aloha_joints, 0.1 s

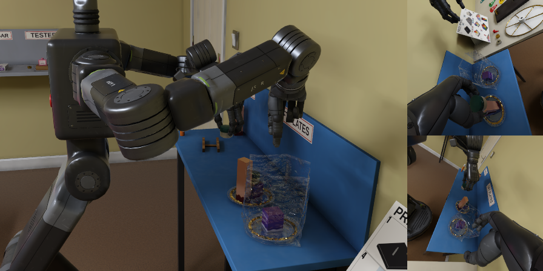R joints 88 81 -70 100 121 -82 -48, 383 -363 342, 0 0 -100, 34 94 0, 56, tips 15 11 125, 24 82 125, 6 82 126, -10 40 66, -22 39 59. L joints 73 19 -70 120 56 -89 28, 365 -39 251, 12 18 -98, -50 86 9, 34, tips 14 -22 124, 24 -71 125, 7 -71 125, -10 -42 57, -22 -42 52. Torso joints 362. Base. Camera 33 -1186 648, 21 92 -33, 98 -22 1
[1.268, 0.332, -1.225, 2.096, 0.973, -1.547, 0.492, 0.35, 0.014, -0.022, 0.124, 0.024, -0.071, 0.125, 0.007, -0.071, 0.125, -0.010, -0.042, 0.057, -0.022, -0.042, 0.052, 1.534, 1.411, -1.223, 1.753, 2.105, -1.439, -0.833, 0.58, 0.015, 0.011, 0.125, 0.024, 0.082, 0.125, 0.006, 0.082, 0.126, -0.010, 0.040, 0.066, -0.022, 0.039, 0.059, 0.362, 0.000, 0.000, 0.000]

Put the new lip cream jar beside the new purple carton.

[1.294, 0.200, -1.239, 1.890, 0.993, -1.462, 0.341, 0.20, 0.014, -0.029, 0.123, 0.023, -0.067, 0.124, 0.006, -0.068, 0.124, -0.010, -0.043, 0.057, -0.021, -0.041, 0.053, 1.534, 1.411, -1.223, 1.753, 2.105, -1.439, -0.833, 0.58, 0.015, 0.011, 0.125, 0.024, 0.082, 0.125, 0.006, 0.082, 0.126, -0.010, 0.040, 0.066, -0.021, 0.039, 0.059, 0.362, 0.000, 0.000, 0.000]
